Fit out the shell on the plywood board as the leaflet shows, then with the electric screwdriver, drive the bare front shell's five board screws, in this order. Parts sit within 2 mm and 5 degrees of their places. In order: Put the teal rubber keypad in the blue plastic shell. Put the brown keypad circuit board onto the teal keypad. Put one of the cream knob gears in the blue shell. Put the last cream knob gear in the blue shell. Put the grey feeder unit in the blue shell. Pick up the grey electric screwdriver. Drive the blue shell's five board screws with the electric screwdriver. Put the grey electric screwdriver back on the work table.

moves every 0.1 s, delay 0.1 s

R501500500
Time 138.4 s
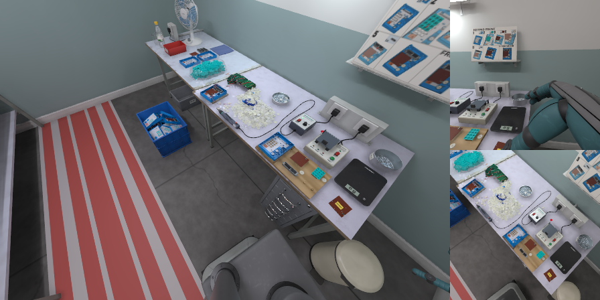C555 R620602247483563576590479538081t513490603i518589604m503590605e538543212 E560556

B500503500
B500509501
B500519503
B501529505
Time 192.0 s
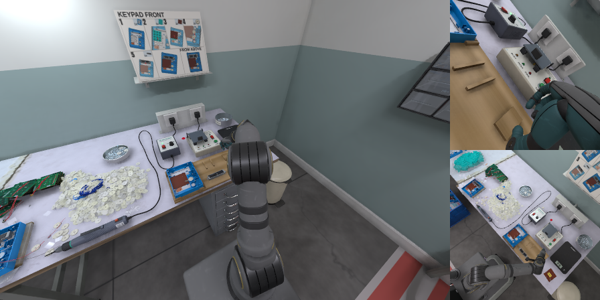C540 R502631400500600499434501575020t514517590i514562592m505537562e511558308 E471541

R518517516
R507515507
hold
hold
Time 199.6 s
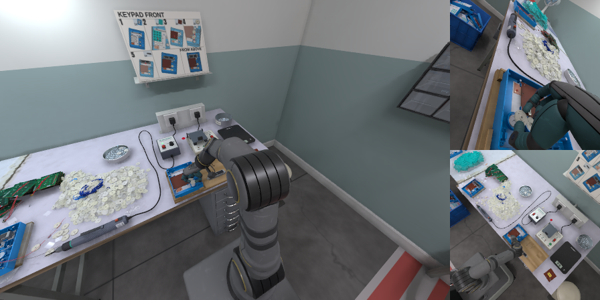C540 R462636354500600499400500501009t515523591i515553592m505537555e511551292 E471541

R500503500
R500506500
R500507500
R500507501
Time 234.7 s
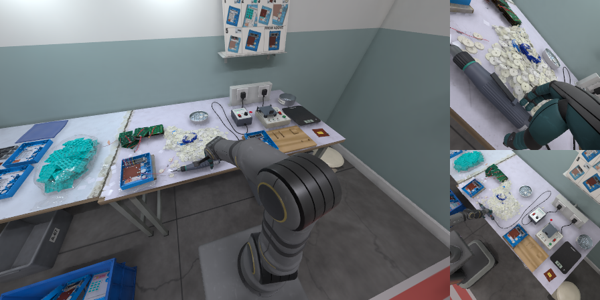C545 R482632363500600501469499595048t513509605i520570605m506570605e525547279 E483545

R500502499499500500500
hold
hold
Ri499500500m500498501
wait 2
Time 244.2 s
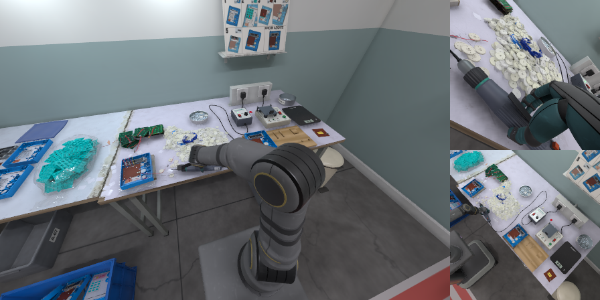C545 R473637360500600500489500599028t513518605i520559605m505559605e524548285 E483545

R498500510500486500500
R498499508500490501500
R499499506500493501500
R500500503500496500500
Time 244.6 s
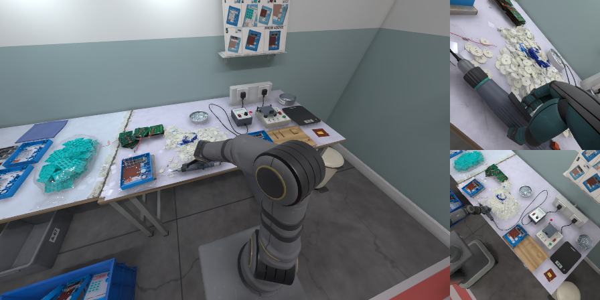C545 R473637364500600500472500596028t513518605i520559605m505559605e526549288 E483545

hold
hold
hold
hold
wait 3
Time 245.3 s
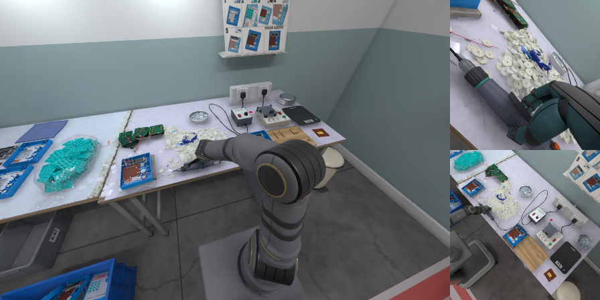C545 R472637364500600500469500595030t513517605i520560606m505560606e526549289 E483545

R500500500t500507499i500497500m500496499
Rt500499500i500499500m500499500
Ri500501500m500501500
Rt500498500i500502500m500502500
Rt500498500i500503500m500503500
Rt500498500i500503500m500503500
Rt500493500i500508500m500508500
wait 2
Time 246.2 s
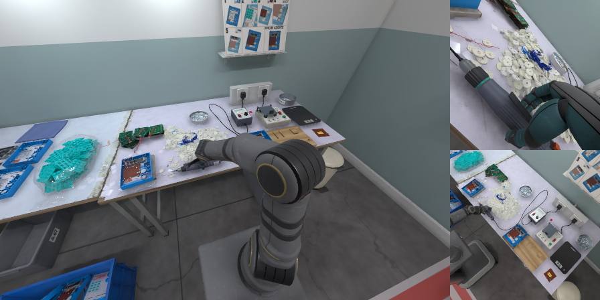C545 R472637364500600500468500595041t513512605i520566606m505566606e526549289 E483545

hold
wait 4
R501489500
R501479500
R500472500
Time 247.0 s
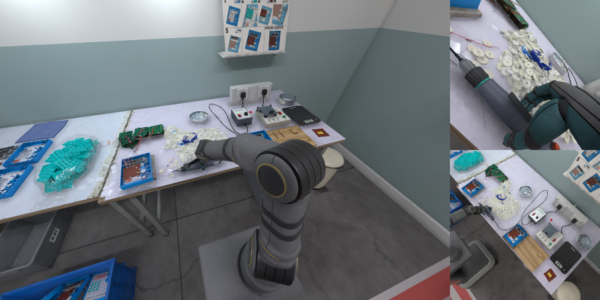C545 R472636364500600500468500595048t513509605i520569606m505569606e526549288 E483545

R500473501499500501500
R500482501
hold
R500497500500500500500
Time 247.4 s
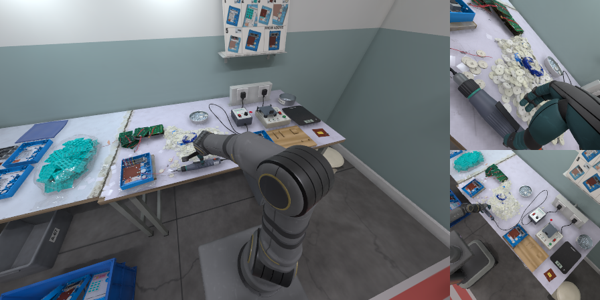C545 R472627364500600500469500595048t513509605i520569606m505569606e526548283 E483545

hold
R500500500
hold
hold
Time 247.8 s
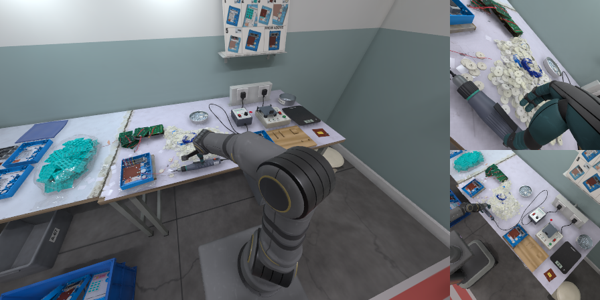C545 R472627364500600500468500595048t513509605i520569606m505569606e526548283 E483545

R510501497500501500500
R519501494
R527502491500502500500
R528503490
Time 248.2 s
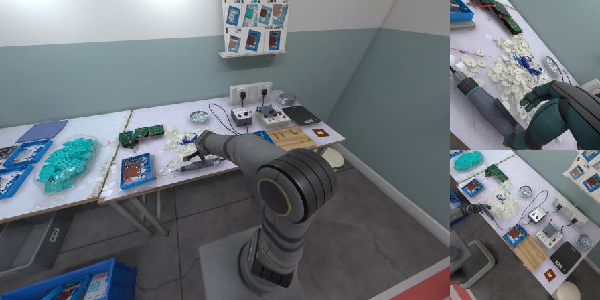C545 R475627363500600500469500595048t513509605i520569606m505569606e525547280 E483545

R522507492
R514510495
R507509498
hold
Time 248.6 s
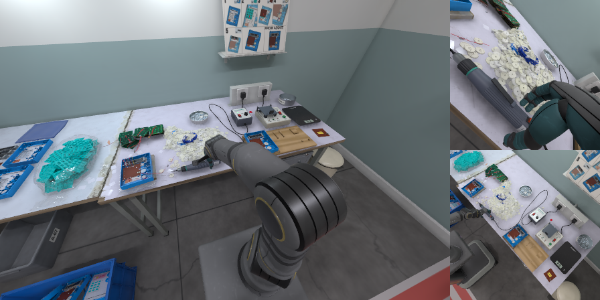C545 R483629361500600500470500595048t513509605i520569606m505569606e523547273 E483545

hold
hold
R500500501
hold
R500501501
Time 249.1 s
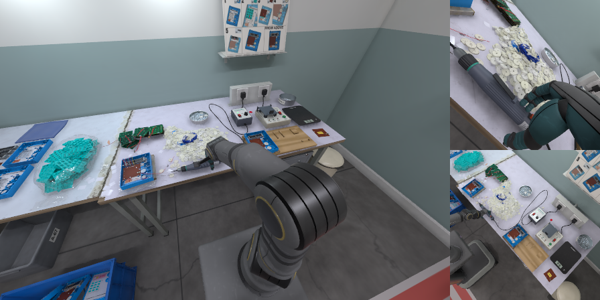C545 R483630360500600500470500595048t513509605i520569606m505569606e524547274 E483545

R500503501500501500500
R499504501
R500504501
hold
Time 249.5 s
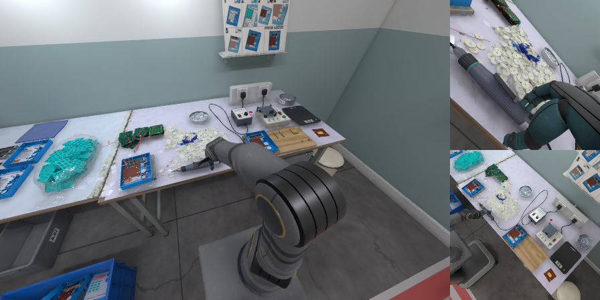C545 R483631361500600500471500596047t513509605i520569606m505569605e524547274 E483545

R500503500500500499500m501501500
R501502498m501502500
R502502496
R502502493
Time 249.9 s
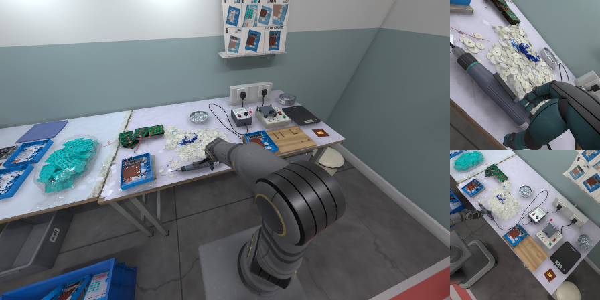C545 R483631361500600501471499596048t513509605i520570606m505569605e524547275 E483545

R503502492m500501501
R503502491
R503503491i500497500
R503503492e495501491
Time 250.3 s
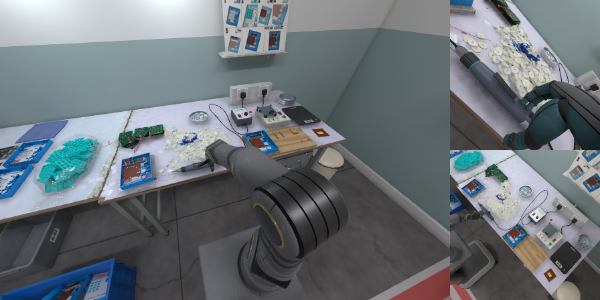C545 R484631358500600501471499596050t513509605i520572605m506570605e523547271 E483545

Ri501496500
R501503498499500500500
hold
hold
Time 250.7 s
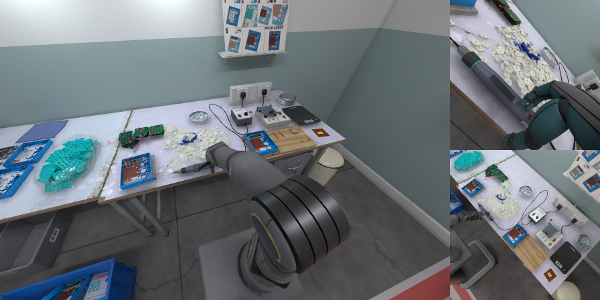C545 R484631357500600501471499596048t513509605i520569605m506570605e521547269 E483545

hold
R502503497i500499500m500501500
R503503494m500501500
R503504491m500500501
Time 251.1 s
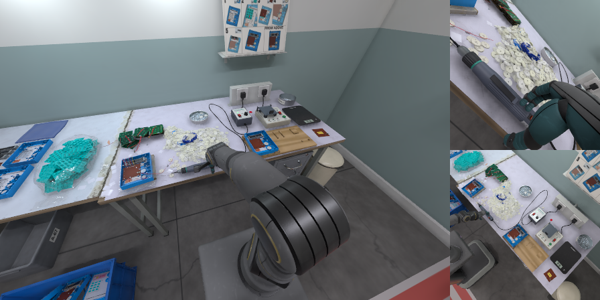C545 R484631356500600501471499596048t513509605i520569605m505570605e521547268 E483545

R503504490m500500501
R503505491m500501500
R503505492i500501500m500501500
R503504493
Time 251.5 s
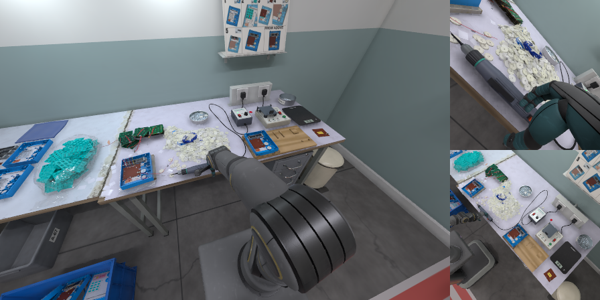C545 R485632353500600501471499596047t513509605i520568605m505569606e521547265 E483545

R503503492i500502500m500501500
R503503493i500501500
R503503494
hold
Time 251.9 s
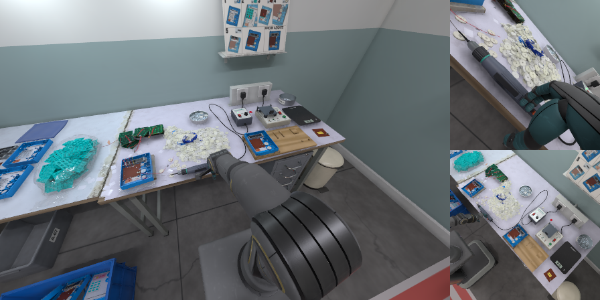C545 R486634350500600501471500596048t513509605i520569605m505570606e521547263 E483545

hold
R501499498
R501497497
R502492494
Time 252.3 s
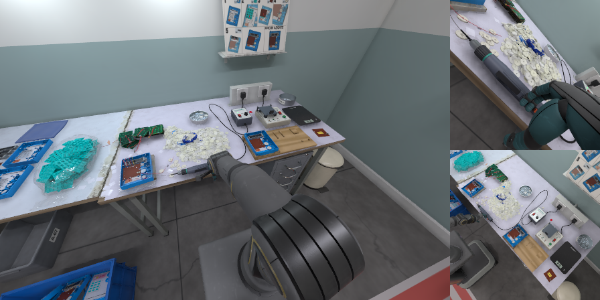C545 R487634349500600500471500596048t513509605i520569605m505570605e521548262 E483545

R502487493
R502479495
R501475497
R501480500
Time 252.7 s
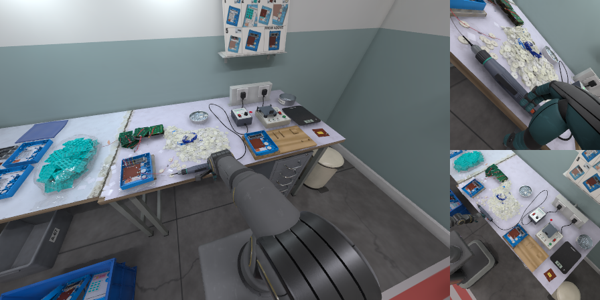C545 R487629347500600501471499596048t513509605i520569605m505570605e522548257 E483545

hold
hold
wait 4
R500500502
hold
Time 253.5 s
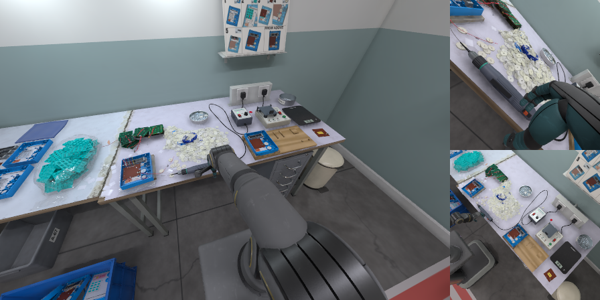C545 R487625347500600500471500596048t513509605i520569605m505570605e522549254 E483545

hold
hold
hold
R499502509500499500500
R496504518
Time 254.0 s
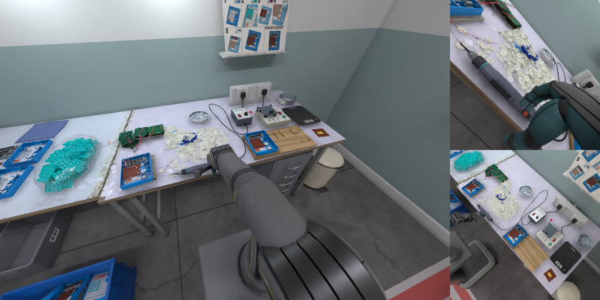C545 R487625347500600500471500596048t513509605i520569605m505570605e522549254 E483545

R494506526499499500500
R493507527499499500500
R496510520
R498513512
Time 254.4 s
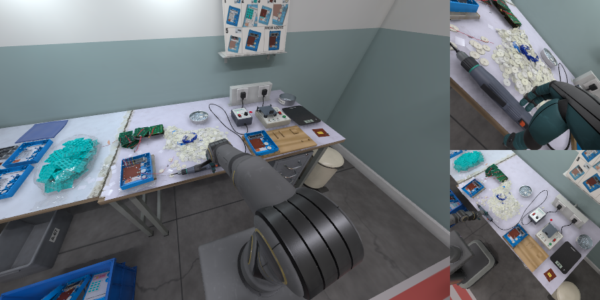C545 R485627355501600499470501595048t513509605i520569605m505570605e522547264 E483545

R499510504
R500506501
hold
hold
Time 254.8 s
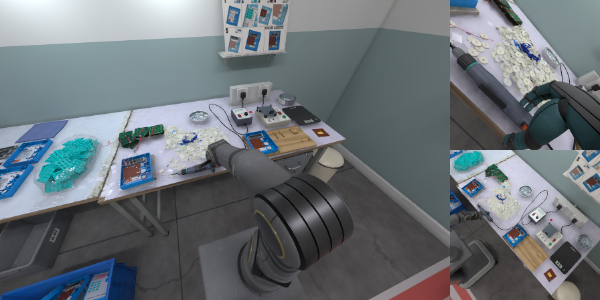C545 R485630357500600500470501595048t513509605i520569605m505570605e523547269 E483545

hold
R500501501
R500503501501500501500
hold
R500503500
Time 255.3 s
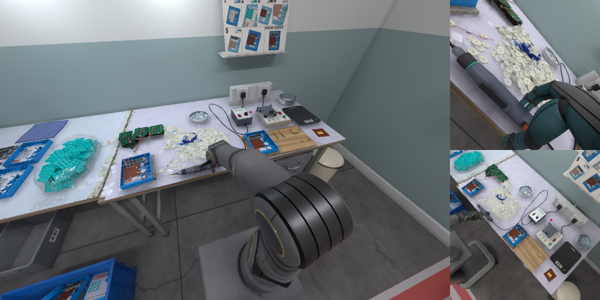C545 R485631357500600500470500595048t513509605i520569605m505570605e523547269 E483545

hold
hold
R501501497
R502501495
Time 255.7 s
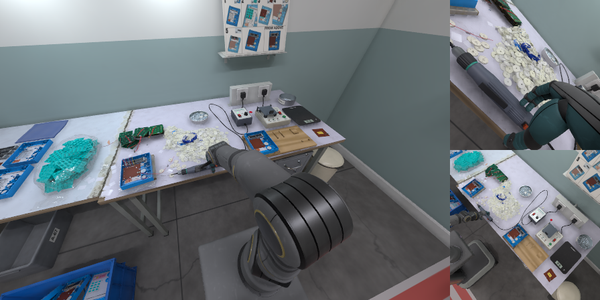C545 R485631357499600501470499595048t513509605i520569605m505570605e523547269 E483545

R503501492m500499500
R503501491
R503502491m500498500
R503502491
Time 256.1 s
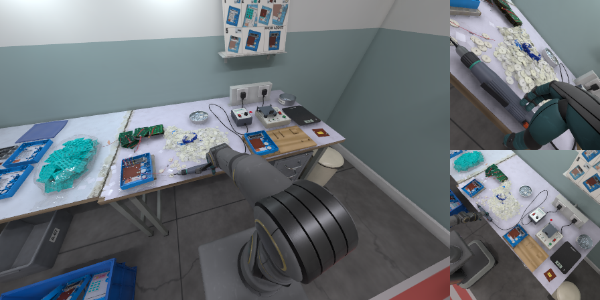C545 R485631354499600501470499595048t513509605i520569605m505570605e522547267 E483545

hold
R502501497
R501498500i500501500
R501495500i500502500
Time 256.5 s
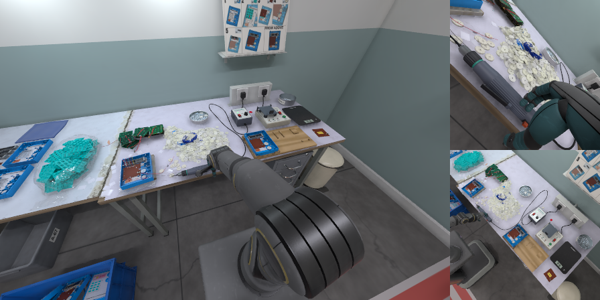C545 R486632352499600501470499595047t513509605i520568605m505569605e522547264 E483545

R500491501
R500487500
R500482501i500499500
R501480501i500499500
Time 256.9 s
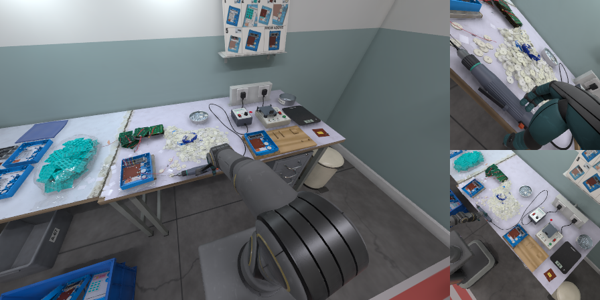C545 R486628352500600500470499595048t513509605i520570605m505569605e522547263 E483545

R501485501
hold
hold
hold
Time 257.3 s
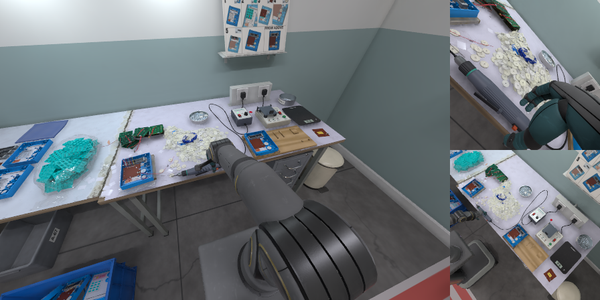C545 R486624352500600501470499595048t513509605i520569605m505569605e523548260 E483545

R499500502499500503500t500497500i500503500m500504500
R498500503498500506500t500495500i500505500m500506500
R497501504496500512500m500505500
R496502505494500516500
R495503506493499519500
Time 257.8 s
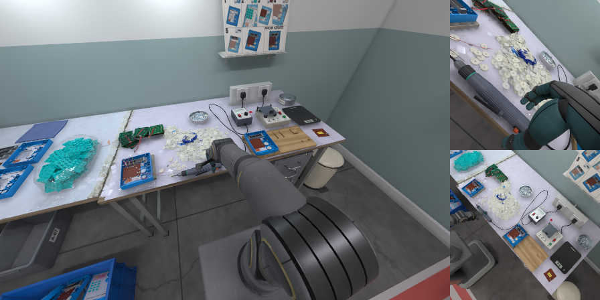C545 R485624353493600498470499595056t513505605i520573605m505574605e524547261 E483545

R495503507493499521500
R495503508493500521500
R494503508493500522500
R494503507493500522500
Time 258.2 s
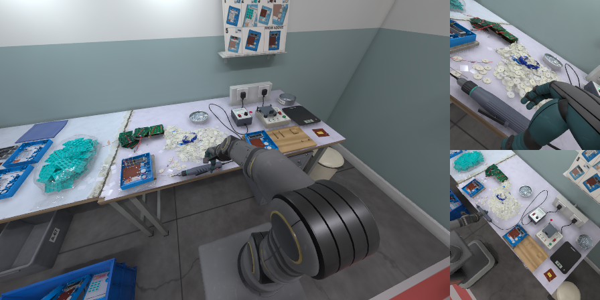C545 R483625354470595490469500595058t513504605i520574605m505574605e528547268 E483545

R494503507493500522500
R494503507493500522500
R493503508493500521500
R494503507494500520500
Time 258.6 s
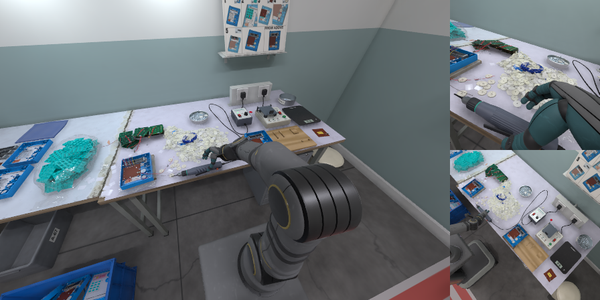C545 R480626356447583482469501595058t513504605i520574605m505574605e528547276 E483545

R495503506495500518500
R496502505496500514500
R497502504497500510500
hold
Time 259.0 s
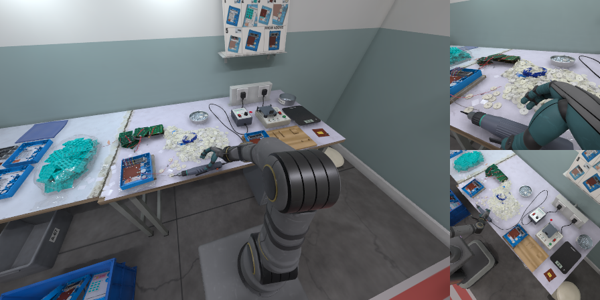C545 R477626358431568477468500595058t513504605i520574605m505574605e527548284 E483545

hold
hold
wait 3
R500500499
hold
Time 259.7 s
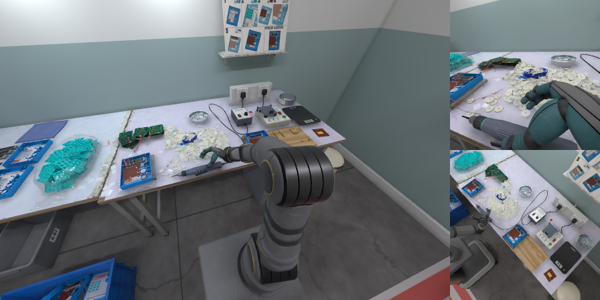C545 R476626359428565476469500595058t513504605i520574605m505574605e527548286 E483545

hold
hold
R500509501500501501500
R501517501
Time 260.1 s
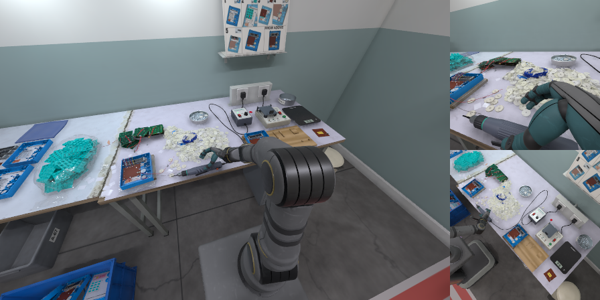C545 R476626358428565476469500595058t513504605i520574605m505574605e527548286 E483545

R501523501
R501521501
R500519500
R500517500
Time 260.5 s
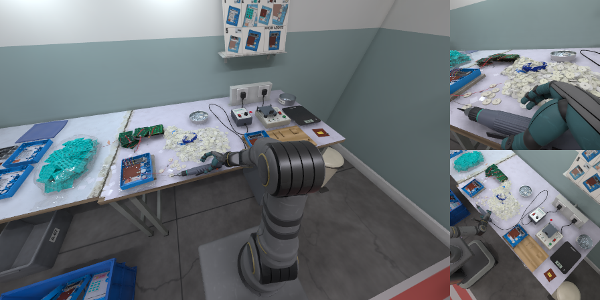C545 R476634358427564476469500595058t513504605i520574605m505574605e527550290 E483545

R500512500
hold
hold
hold
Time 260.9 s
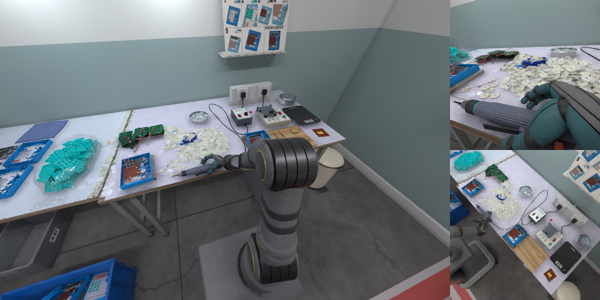C545 R476637358427564476469500595058t513504605i520574605m505574605e526551294 E483545

Rt500502500i500497500m500497500
Rt500504500i500494500m500495500
Rm500495500
Rt500504500i500495500m500495500
Rt500504500i500495500m500495500
Ri500495500m500495500
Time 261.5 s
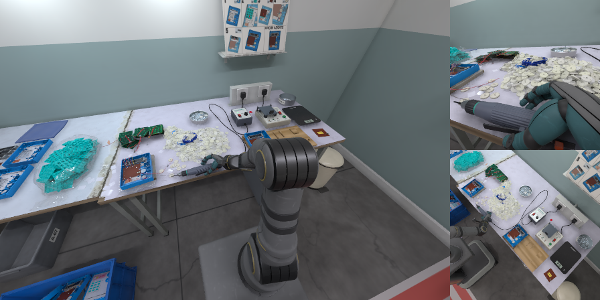C545 R476637358427564476469500595049t513507605i520568605m505569605e526551294 E483545

Rt499504500i500495500m500495500
Rt499504500i500495500m500495500
Rt500504500i500495500m500495500
Rt500505500i500495500m500495500
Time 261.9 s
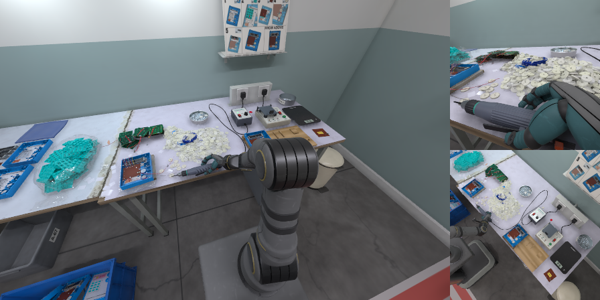C545 R476637358427564476469500595039t513512605i520563605m505563605e526551294 E483545

Rt500501500i500501500m500495500
Rt500506499i500497499m500498499
Rt501517496i499492498m500494497
Rt502521495i499490498m500492497
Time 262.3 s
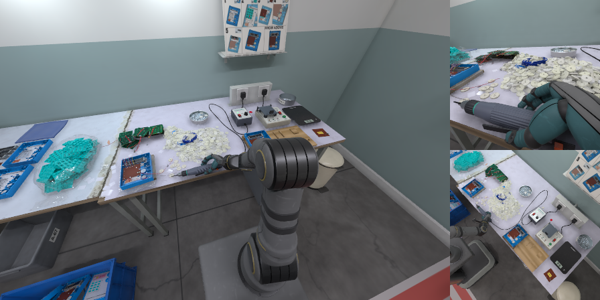C545 R476637358427564476469500595035t513513605i520561605m505560605e526551294 E483545

hold
Rt502519496i499489498m500490497
Rt501519496i498488498m500489497
Rt501520495i498488497
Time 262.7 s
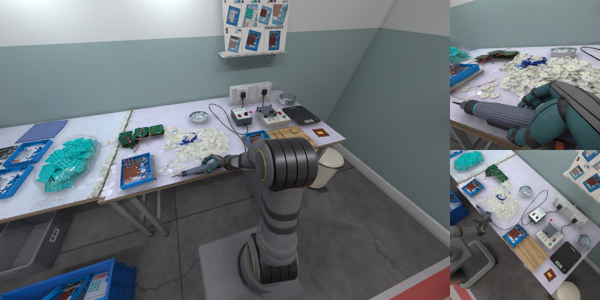C545 R476638358427564476469500595031t513516604i520560605m505560605e526551294 E483545

hold
Rt502522494
hold
hold
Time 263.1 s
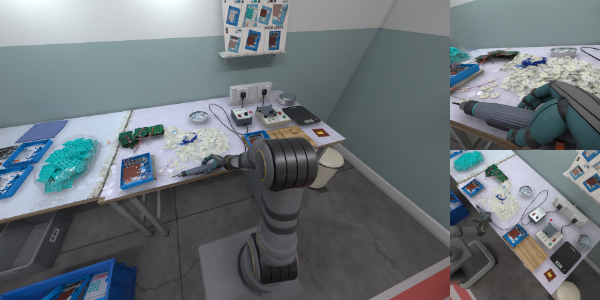C545 R476638358427564476469500595031t512516604i520559605m506559605e526551294 E483545

hold
R501499501
hold
hold
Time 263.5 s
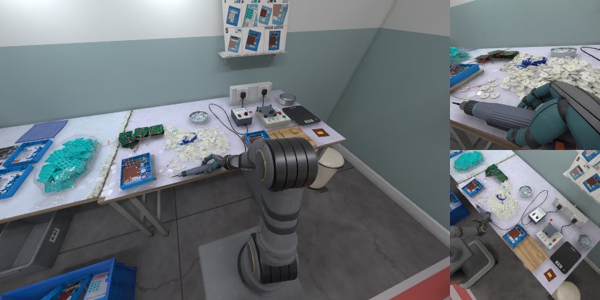C545 R476637358427564476469500595031t512516604i520560605m506559605e526551294 E483545

hold
hold
hold
hold
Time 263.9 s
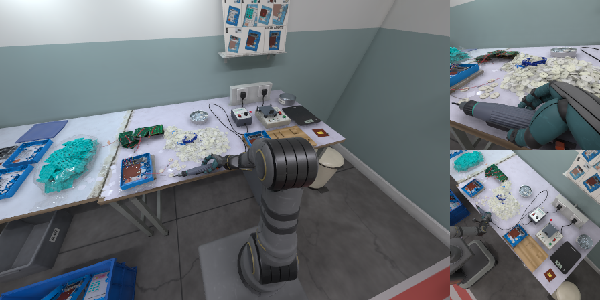C545 R476637358427564476469500595031t512516604i520560605m506559605e526551294 E483545

hold
hold
hold
hold
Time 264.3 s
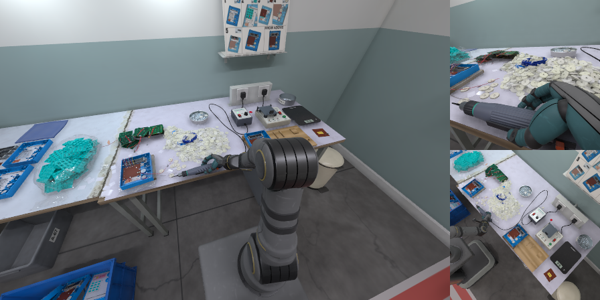C545 R476637358427564476469500595031t512516604i520560605m506559605e526551294 E483545

hold
hold
hold
hold
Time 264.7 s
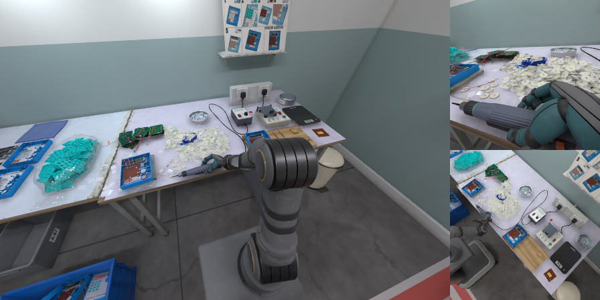C545 R476637358427564476469500595031t512516604i520560605m506559605e526551294 E483545

hold
hold
hold
hold
